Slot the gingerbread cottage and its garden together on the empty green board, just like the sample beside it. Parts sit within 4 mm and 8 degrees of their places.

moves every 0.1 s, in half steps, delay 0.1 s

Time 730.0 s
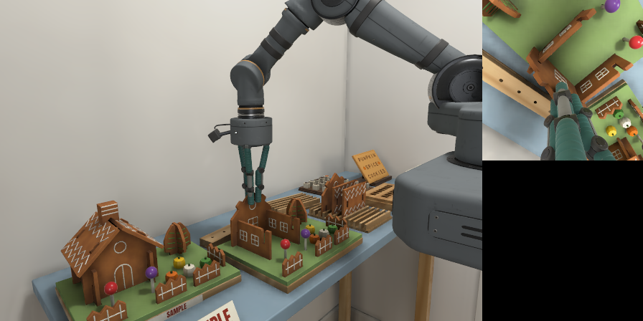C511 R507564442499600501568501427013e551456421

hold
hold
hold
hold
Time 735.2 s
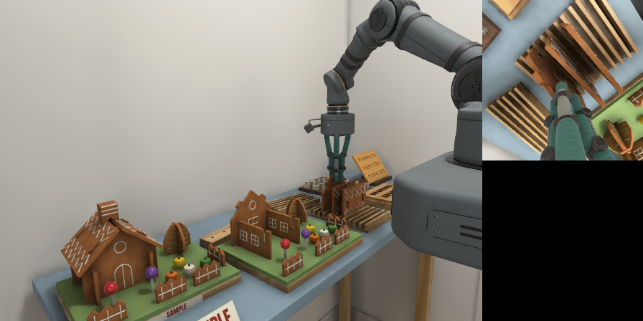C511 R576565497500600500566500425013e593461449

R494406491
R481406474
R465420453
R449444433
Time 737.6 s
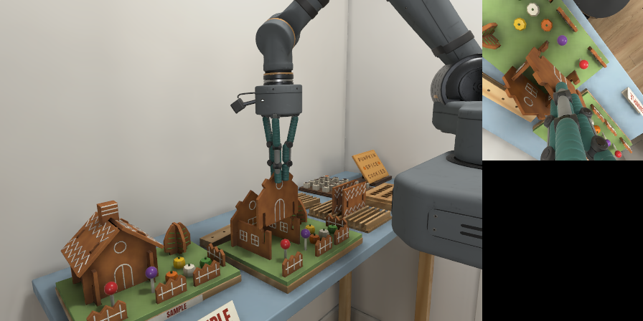C511 R522546425500600501568501427013e569439409

R503514500
R503520500
R500524500
R500532500
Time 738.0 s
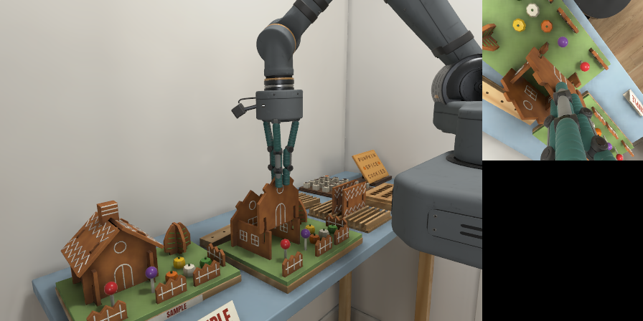C511 R523549425500600501568501427013e568440409

R500540500
R500544500e489522505
R500546500
R500540500
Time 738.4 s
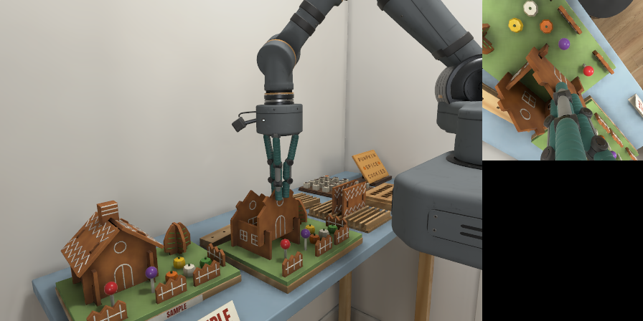C511 R522556426500600501568501427013e565444410

R500536500
R500528500
R500524500
hold
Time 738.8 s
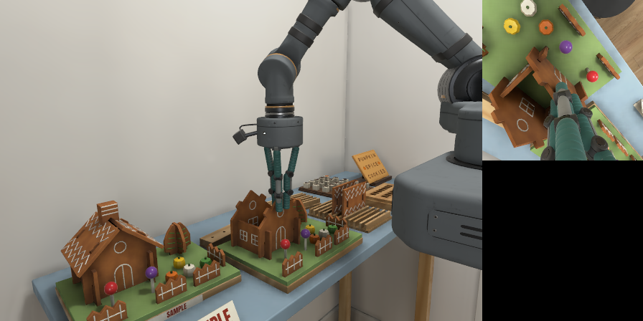C511 R523564426499600500568501427013e562447411

R500508500500500500500
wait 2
R500504500
R500500500500500500515
hold
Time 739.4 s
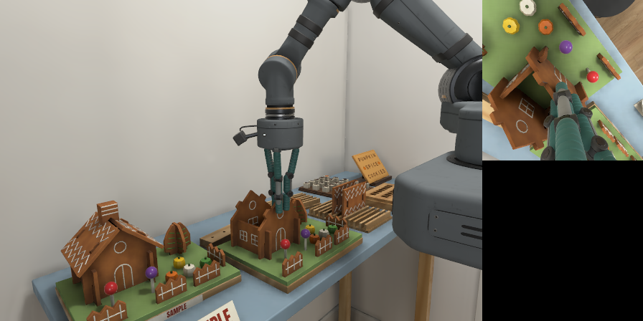C511 R523564426499600501568501427013e562448411

hold
hold
hold
hold
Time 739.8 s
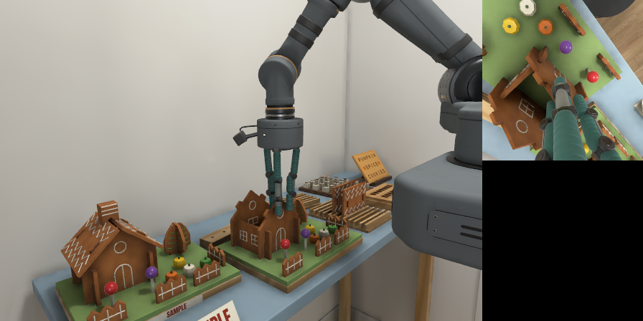C511 R523564426499600501568501427028e562447411

R500476500
R503452503500500500504
R515444516
R532450533
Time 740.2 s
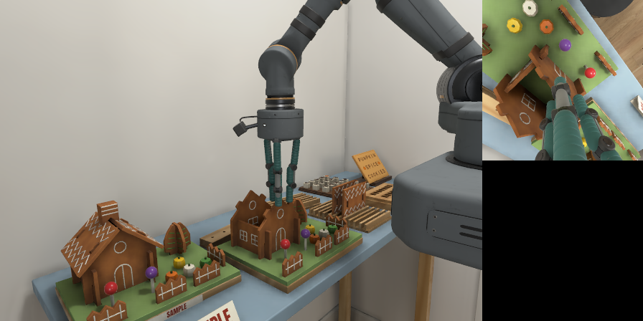C511 R523558426499600501568501427029e564445411

R550464555
R563478570499502499500
R570486577
R569490580
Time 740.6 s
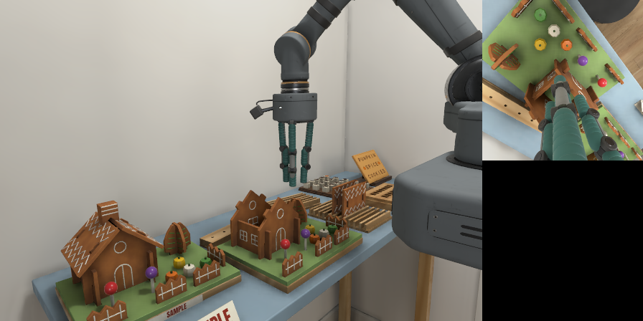C511 R534550438499600500568501426032e574441414

R569496580
R571500579
R571506579
R571514579501502499500
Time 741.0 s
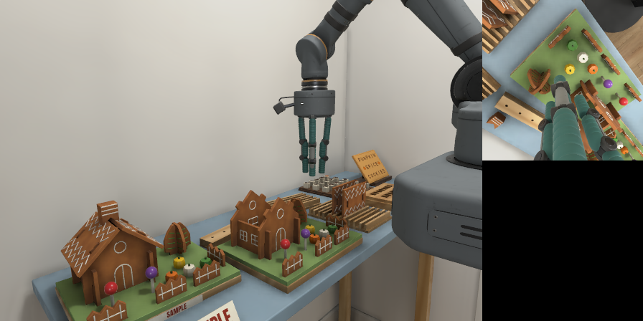C511 R549550455499600500568500426032e583441421

R568520579e532522539
R570524577e533530543
R568530576
R567534575
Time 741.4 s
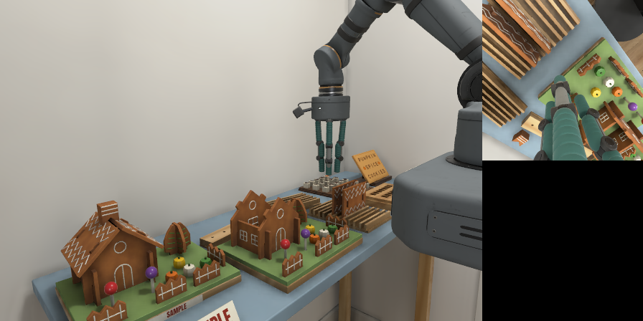C511 R565554472500600499567500426032e590446430

R564536575503502500500
R563534570
R549530553
R532524536
